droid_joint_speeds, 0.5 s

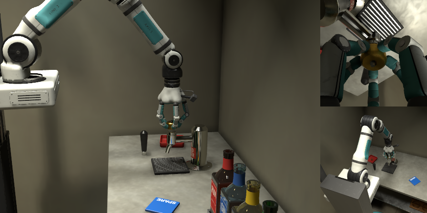R joints 4 38 104 0 38 -170, 589 -35 180, 0 0 -100, -97 24 0, 35, tips 0 -24 146, 22 -7 146, 15 21 146, -17 22 146, -25 -8 145. Torso joints 786. Camera 264 -1392 623, 19 95 -26, 98 -20 0

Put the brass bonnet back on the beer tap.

[0.00, 0.05, -0.01, 0.00, -0.04, 0.00, 0.87, 0.000, 0.000, 0.000, 0.000, 0.000, 0.000, 0.000, 0.000, 0.000, 0.000, 0.000, 0.000, 0.000, 0.000, 0.000, 0.000]
